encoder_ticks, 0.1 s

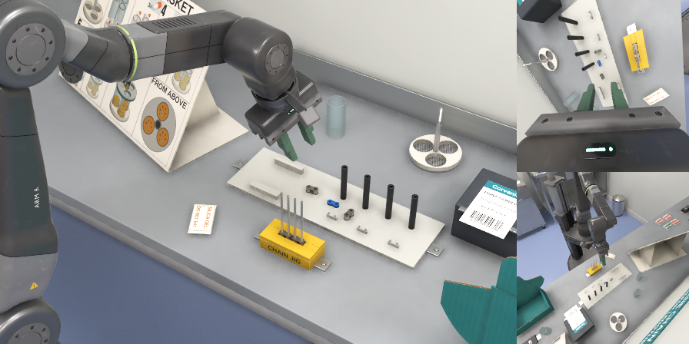R joints 35 22 85 -3 54 -83, 442 -355 176, 24 -21 -95, -72 61 -32, 30. Torso joints 422. Camera -609 -530 1062, 73 17 -66, 20 -98 -3
2443,2297,3020,2018,2661,1102,30,422

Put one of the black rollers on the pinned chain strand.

2369,2345,3017,1800,2681,1194,30,422
